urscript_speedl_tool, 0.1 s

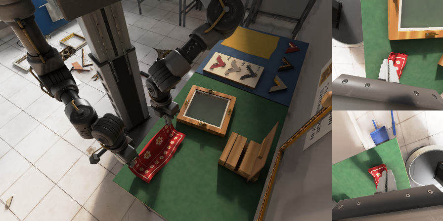R -166 676 248, 13 98 -14, -75 19 63, 2. L -24 676 428, 11 99 -12, 77 -16 -62, 2. Base. Camera 741, -4 81 58, 100 5 0

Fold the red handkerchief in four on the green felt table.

speedl(in_tool([0.005, -0.027, -0.108, 0.11, 0.06, 0.06]), a=5) # right
rq_move(253) # right
speedl(in_tool([-0.004, 0.027, -0.108, -0.05, -0.08, 0.03]), a=5) # left
rq_move(252) # left
set_base([0.000, 0.000, 0.00])
